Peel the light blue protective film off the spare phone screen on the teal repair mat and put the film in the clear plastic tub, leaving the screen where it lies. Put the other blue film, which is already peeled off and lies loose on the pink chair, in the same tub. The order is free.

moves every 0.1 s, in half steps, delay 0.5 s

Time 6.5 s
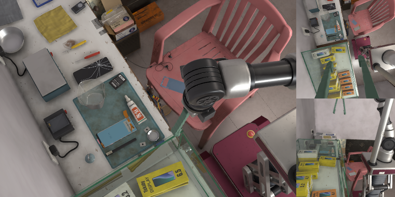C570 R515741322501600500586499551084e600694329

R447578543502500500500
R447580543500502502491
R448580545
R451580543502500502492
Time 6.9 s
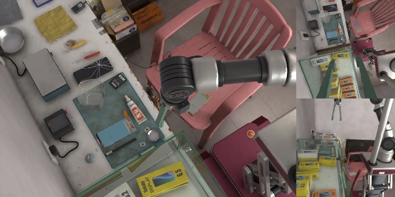C570 R503759332500600500586500551068e591698332

R454584540
R456588536502500502491
R459590535
R463594532500500502491
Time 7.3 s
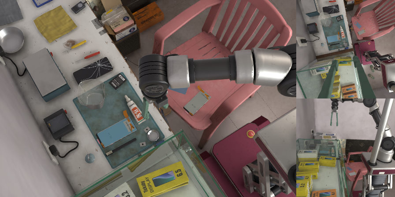C570 R492775341501600500586499551050e580706336

R468598526
R471600521502502500492
R476602518
R479602514500500502500
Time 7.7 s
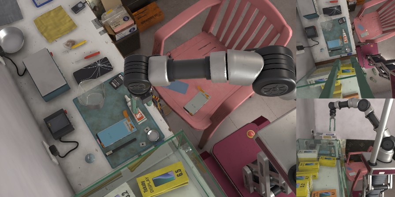C570 R480796352500600500586500551033e569716341

R486604511
R491606506
R493606503
R494604501502500502497
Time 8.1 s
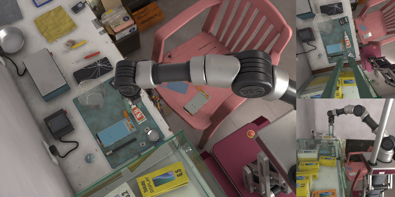C570 R473817358501600500586499550017e559729345

R496602499
R498596500
R500582498
R500564498
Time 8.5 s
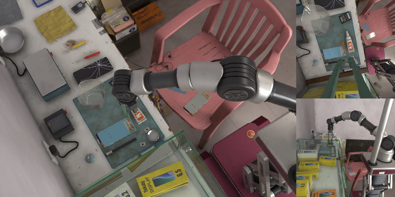C570 R469841361501600500586499550017e551742347

R500542498
R503524496
R503510496500502500500
hold
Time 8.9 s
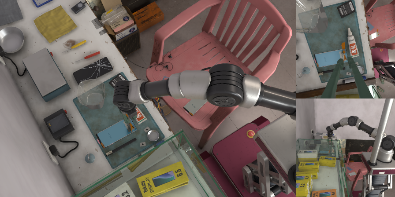C570 R467863362501600500586499550014e546755348

R505498497
hold
hold
R501500494
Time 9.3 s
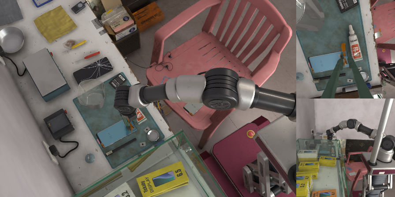C570 R467872362500600500586500550014e544762348

R500504490
R498506487500502500500
R498504489502504500500
R500504492
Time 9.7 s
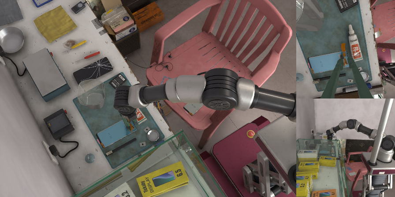C570 R467872362500600500587500550014e544763348

R501504494
R505506497
R504508499
R505508497
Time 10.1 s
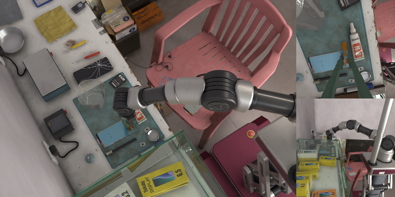C570 R466873360501600500587500549014e543765348

R505508497
R505506497
R505506497
R505506497
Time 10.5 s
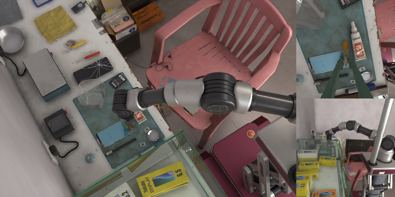C570 R465875360500600500588499548014e543766347

R505508497
R505498497
hold
hold
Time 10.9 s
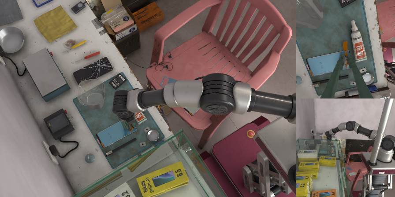C570 R465877360500600500588499548014e542768347

R507498497
hold
hold
R505500497
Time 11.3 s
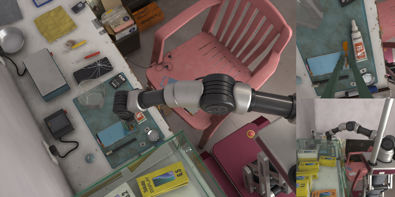C570 R465877360500600500588500548014e542769347

R505504497
R505510497
R503516496
R503520496
R503522494
hold
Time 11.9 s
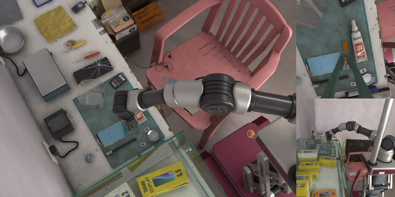C570 R465877360500600500588499548014e542768347

R503524494
hold
hold
R505524495
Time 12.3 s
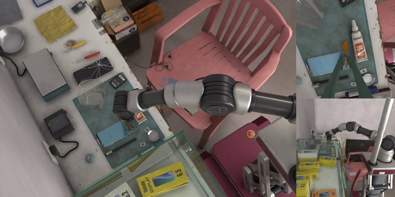C570 R465877360500600500588500548014e542770347

R505524493
R505524493
R505526493
R505524493
